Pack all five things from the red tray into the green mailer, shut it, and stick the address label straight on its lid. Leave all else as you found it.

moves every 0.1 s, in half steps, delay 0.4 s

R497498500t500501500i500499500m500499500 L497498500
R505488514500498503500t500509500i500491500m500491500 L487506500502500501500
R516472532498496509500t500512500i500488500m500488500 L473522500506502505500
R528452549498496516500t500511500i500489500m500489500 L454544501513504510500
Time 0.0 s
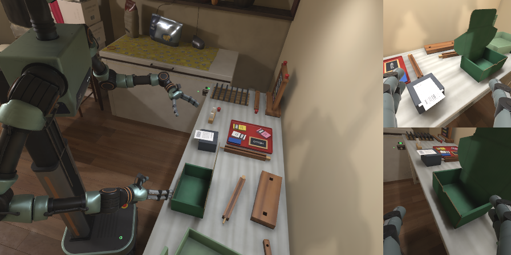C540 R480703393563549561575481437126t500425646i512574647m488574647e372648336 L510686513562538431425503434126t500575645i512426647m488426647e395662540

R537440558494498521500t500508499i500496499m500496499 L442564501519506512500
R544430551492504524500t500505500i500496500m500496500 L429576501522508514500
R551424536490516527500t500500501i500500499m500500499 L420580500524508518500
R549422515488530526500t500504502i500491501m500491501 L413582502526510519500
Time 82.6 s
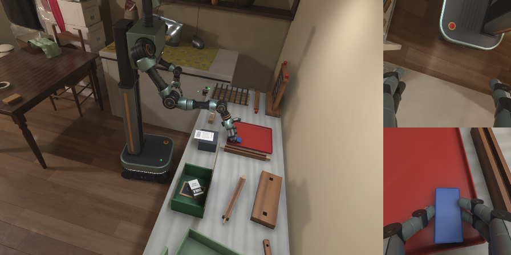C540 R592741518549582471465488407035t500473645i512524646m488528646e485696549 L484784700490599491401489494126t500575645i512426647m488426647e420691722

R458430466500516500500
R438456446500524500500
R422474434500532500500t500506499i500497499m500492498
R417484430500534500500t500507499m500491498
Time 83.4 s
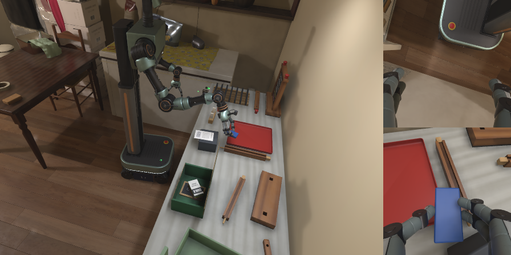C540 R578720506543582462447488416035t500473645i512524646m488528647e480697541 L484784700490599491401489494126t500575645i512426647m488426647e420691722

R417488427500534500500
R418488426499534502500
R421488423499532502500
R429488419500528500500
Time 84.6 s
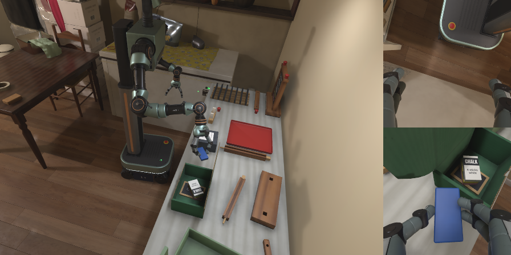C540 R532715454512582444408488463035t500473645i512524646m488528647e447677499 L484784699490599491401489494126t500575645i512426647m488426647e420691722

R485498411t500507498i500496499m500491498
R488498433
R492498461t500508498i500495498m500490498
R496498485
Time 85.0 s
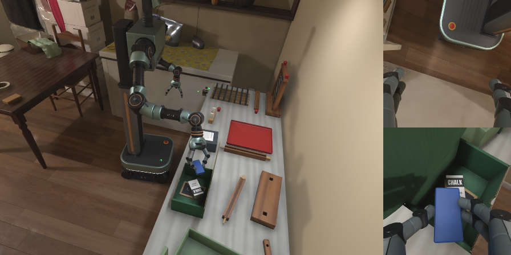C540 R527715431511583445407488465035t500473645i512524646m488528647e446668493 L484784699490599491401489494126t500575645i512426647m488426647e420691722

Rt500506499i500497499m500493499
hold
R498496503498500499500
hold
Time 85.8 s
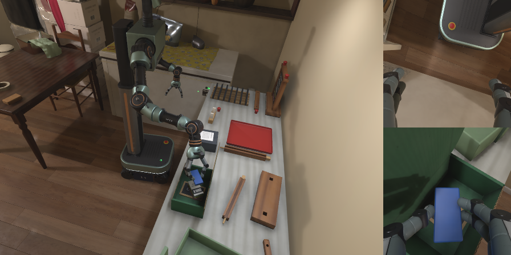C540 R525715418511582444407489465035t500473645i512524646m488527647e450667493 L484784699490599491401489494126t500575645i512426647m488426647e420691722

R502542494
R501536496
R501526498
R501520498
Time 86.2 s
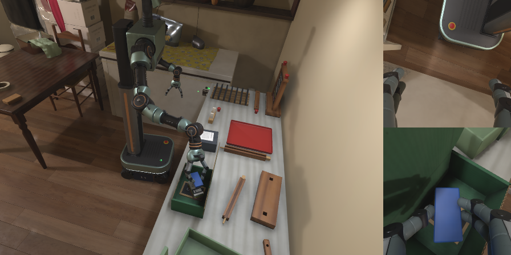C540 R525720418511582444407489465035t500473645i512524646m488527647e452669494 L484784699490599491401489494126t500575645i512426647m488426647e420691722

R500516500
R497508500
hold
hold
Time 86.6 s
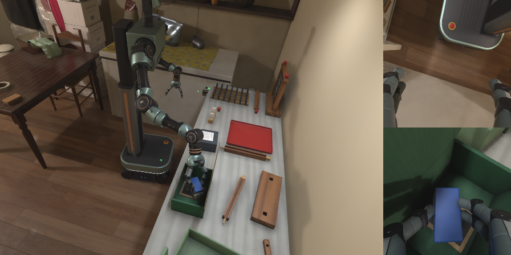C540 R526728416511582444407489465035t500473645i512524646m488527647e456672497 L484784699490599491401489494126t500575645i512426647m488426647e420691722

R499496502
hold
Rt500504499i500498500m500495499
Rt500501500i500499500m500499500
Rt500499500i500501500m500501500
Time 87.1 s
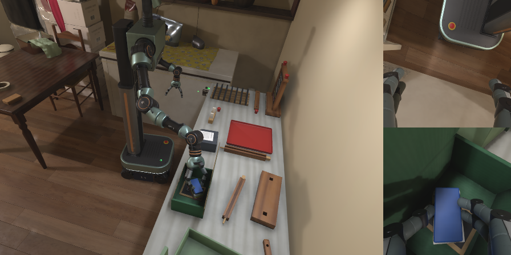C540 R526730416511582444407489465035t500473645i512524646m488527647e457673498 L484784699490599491401489494126t500575645i512426647m488426647e420691722

Rt500498500i500503500m500502500
Rt500496500i500504500m500503500
Rt500495500i500506500m500504500
Rt500493500i500509501m500506500
Rt500494500
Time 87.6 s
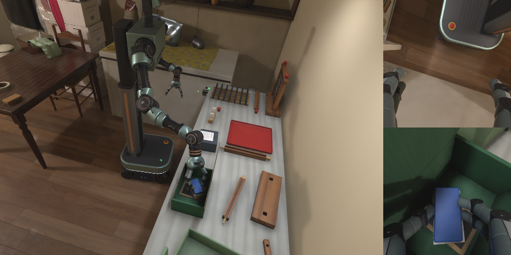C540 R526730416511582444407489465037t500472646i512524646m488528647e457673498 L484784699490599491401489494126t500575645i512426647m488426647e420691722

hold
Ri500503500
R498494503
R496480505
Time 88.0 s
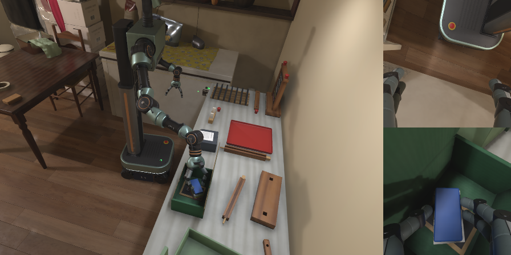C540 R526730416511582444407489465046t500467646i512530646m488532647e457673498 L484784699490599491401489494126t500575645i512426647m488426647e420691722

R495462506
R494446508
R493440512
R493446512
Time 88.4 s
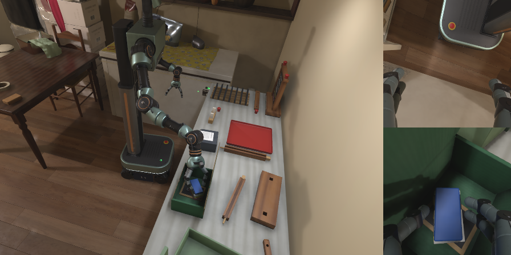C540 R526729416511582444407489465055t500463646i512535647m488535647e457673498 L484784699490599491401489494126t500575645i512426647m488426647e420691722

R494458511
R495476506
hold
hold
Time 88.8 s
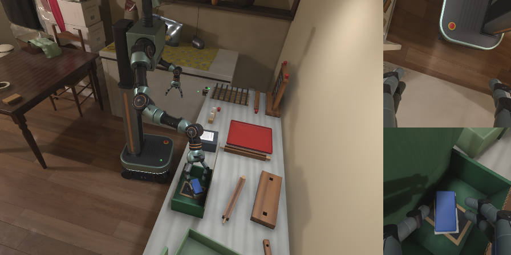C540 R525719418511582444407489465055t500463646i512535647m488535647e452669495 L484784699490599491401489494126t500575645i512426647m488426647e420691722

hold
R499494502 L499496502
R499482502e502488501 L499484502e500486500
R499468502e502472501 L499470502e501470498
R499454502e500458500 L499458502e500458500
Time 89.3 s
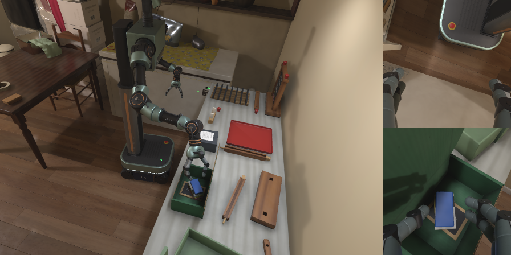C540 R524715419511582444407489465055t500463646i512535647m488535647e450667493 L484784699490599491401489494126t500575645i512426647m488426647e420692722

R498446503e498454499 L499450502e499454504
R498444503e497452498 L499446502e500452507
R496454502e500458500 L497454500e499456502
R497458500e502460501 L497458500e498458499
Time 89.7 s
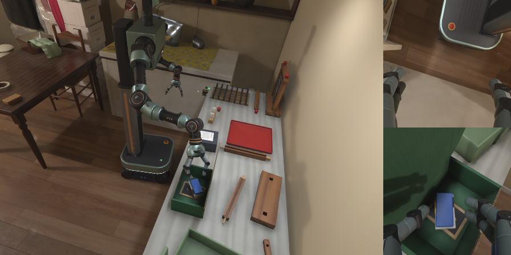C540 R525712419511582444407489465055t500463646i512535647m488535647e450663493 L484780699490599491401489494126t500575645i512426647m488426647e420688722

R499456502e502460501 L499460502e500458497
R499454502e500458500 L499458502e500458500
R499456502e500460500 L499458502e500458500
R498456503e500460500 L499458502e500458500
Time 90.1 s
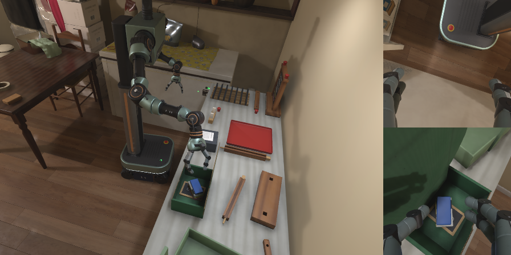C540 R525701419511582444407489465055t500463646i512535647m488535647e449654492 L484770699490599491401489494126t500575645i512426647m488426647e420679723

R498456503e500460500 L499458502e500458500
R499456502e500460500 L499458502e501458498
R499462502e500462503 L499464502e499460494
R498472503e502468504 L499474502e500468490
